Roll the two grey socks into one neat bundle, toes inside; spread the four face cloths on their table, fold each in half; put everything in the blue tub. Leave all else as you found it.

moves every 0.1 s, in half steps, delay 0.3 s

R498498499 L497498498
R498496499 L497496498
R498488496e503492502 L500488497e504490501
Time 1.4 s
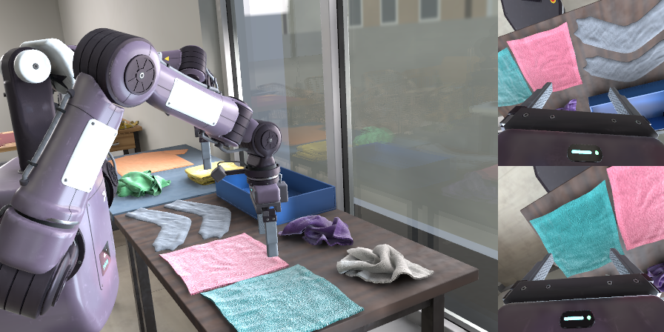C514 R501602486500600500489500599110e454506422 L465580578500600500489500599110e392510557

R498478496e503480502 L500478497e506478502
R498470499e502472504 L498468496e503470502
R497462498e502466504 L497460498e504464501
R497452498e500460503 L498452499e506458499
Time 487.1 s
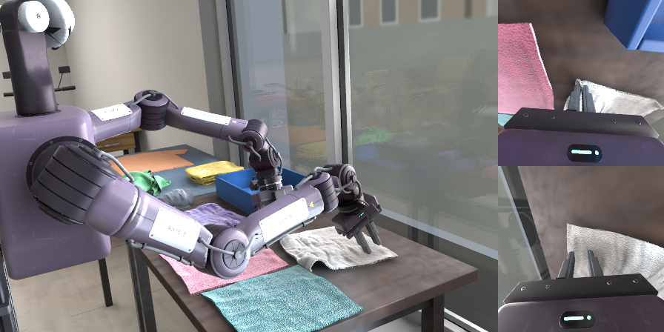C514 R566632537539590519420544459024e477595465 L513633569515594469589500545003e429542587

R509502509503500492500
R511502515503500492500e501486516
R511502518503500492500 L498500499
R511502523503500492500
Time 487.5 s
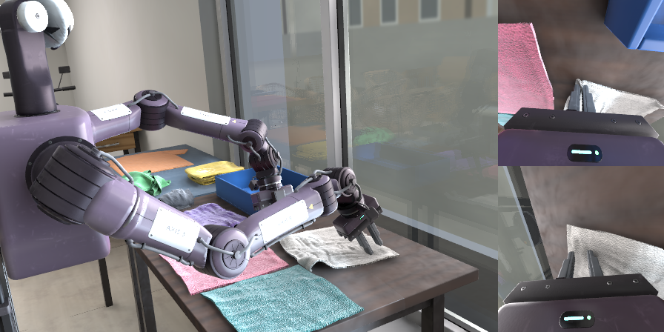C514 R568633538542588522421547460024e478595465 L512633569515594469589500545003e429542587

R514502525503500492500
R516500529505500494500
R516500529505500494500
R509500519
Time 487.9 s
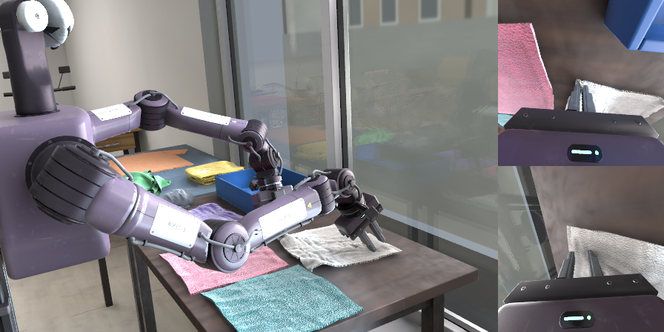C514 R570633542547585523424552462024e478592468 L512634569515594469589500545003e429542587

R501500506501500498500
hold
hold
R494496495499500502500 L495498496500500500510
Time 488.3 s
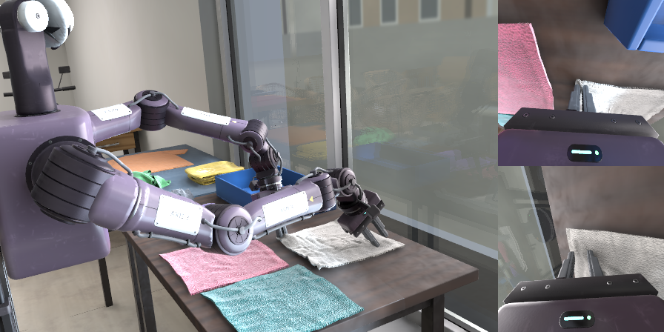C514 R574633548551582526427557463024e480586472 L512634570515594469589500545003e429542587

R490490493496500505504 L494498495500500500520
R490484493498500506500 L494498495
R489480495498500506505 L494496495501500498523
R489482492498500506500 L494492495506500502500
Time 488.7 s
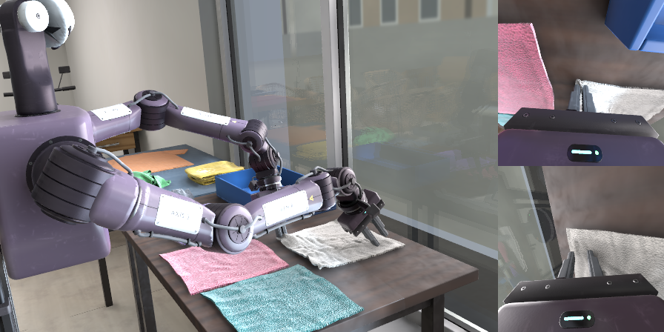C514 R574632548550583525426556463024e480586472 L512634569515594469589500545003e429542587

R490482493498500506500 L494484495511500505504
R490484493496500505500 L494474495513500507500e518476479
R490484493496500505500 L494470495511502505500e515470479
R494488495 L495480496508500503500e511482485
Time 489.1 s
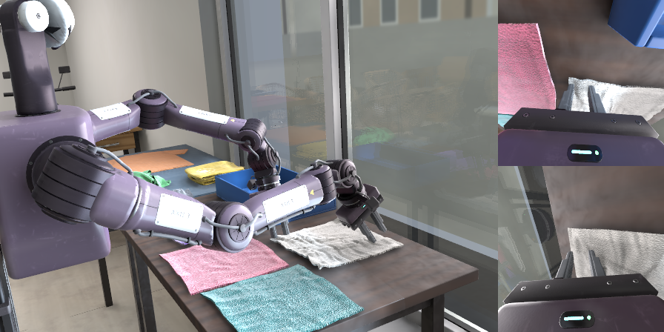C514 R572629548546585524424552462029e480585472 L511633569514595472589500545030e428541587

L497492498e510500490
R497498498
hold
hold
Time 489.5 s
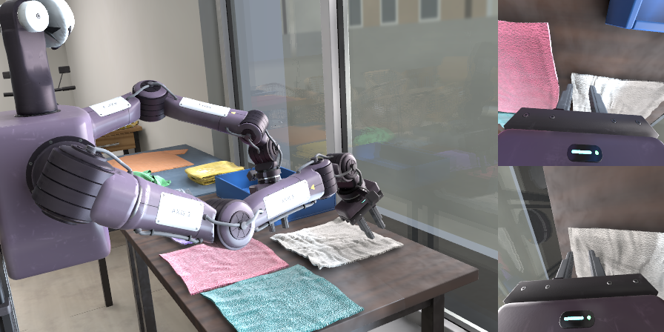C514 R571626547544587522422549461029e480584473 L510628568511597479589499545030e430535585

R496490495e504480505 L497492498e507498493
R496478495e504466505 L497478498e509486491
R498464496e504454505 L498466499e509472491
R498456496e505448506 L497456498e509462491
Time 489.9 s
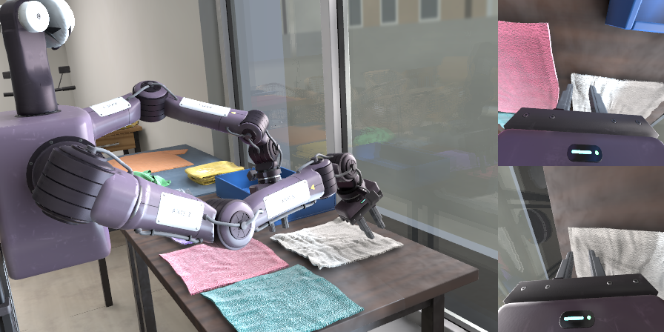C514 R571627547544587522422549461029e480584473 L510628568511597479589500545030e430536585

R497446498e505444506 L498444496e507456493
R495444496e505444506 L497444498e507456493
R495448496e504444505 L498450499e507458493
R496454495e505444506 L498454499e509460491
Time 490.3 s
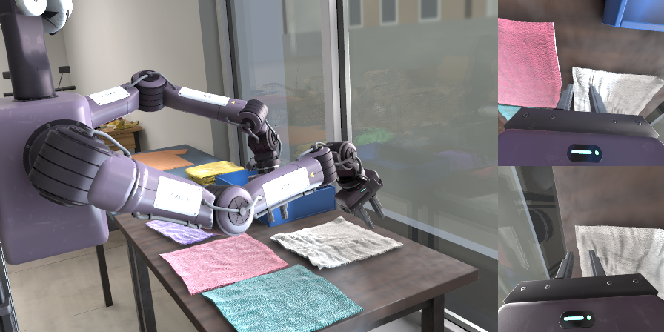C514 R571618547544587522422549461029e480577473 L510619568511597479589500545030e430529585

R498454496e505444506 L498454499e509460491
R498456496e505444506 L497456498e507462493
R497456498e504444505 L498456496e509462491
R495454496e504444505 L498456496e509462491
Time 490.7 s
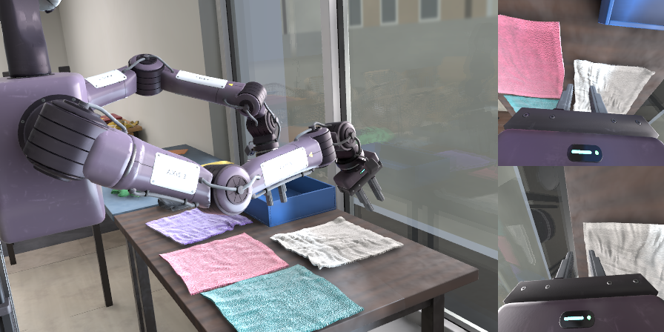C514 R571608547544587522422549461029e480567473 L510610569511597479589500545030e429518585

R496456495e504444505 L497456498e509462491
R498462496e504444505 L497462498e510464493
R498474496e504452505 L497474498e510474493
hold
